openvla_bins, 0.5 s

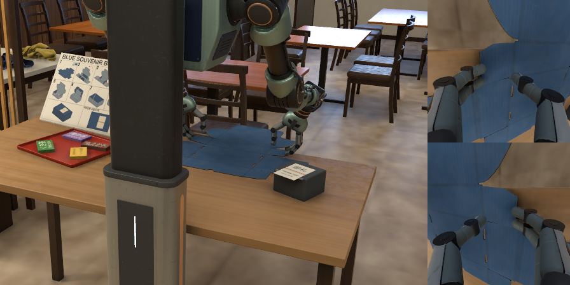R 246 13 2031, -37 76 52, 84 51 -15, 41, tips 0 -29 145, 12 28 146, -12 30 148. L -66 -40 2149, 40 89 23, 83 -24 -49, 42, tips 0 29 146, 12 -28 147, -12 -31 148. Base. Camera 715, 3 -94 -33

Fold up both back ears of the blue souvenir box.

126 119 126 128 128 128 76 128 128 128 128 128 128 128 127 127 131 120 124 128 128 128 55 128 128 128 128 128 128 128 130 127 128 128 128
